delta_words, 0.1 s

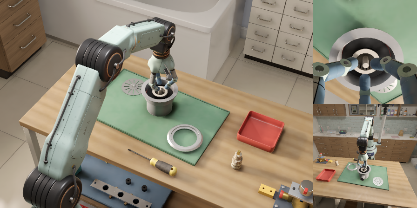R 19 1140 1213, 0 100 0, -98 0 21, 23, tips 0 -21 146, 16 9 145, -17 10 145. Base. Camera 1277, 0 71 70, 100 0 0

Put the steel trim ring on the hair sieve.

R right 14 up 11 near 25 cw 7 open 62t500465500i532518501m469518501
